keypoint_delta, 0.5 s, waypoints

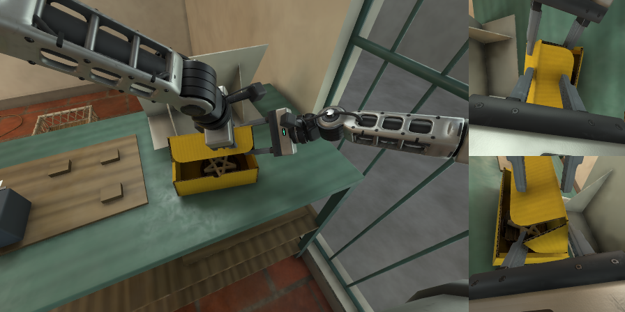R 34 384 399, -87 43 22, -15 -67 72, 61. L -8 333 363, 23 85 48, 11 46 -88, 44. Base. Head -12 49. Camera 1329, 0 75 66, 100 0 0

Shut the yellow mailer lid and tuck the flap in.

R500501500499492503501506489 L494515525495488526502514474 B500500500
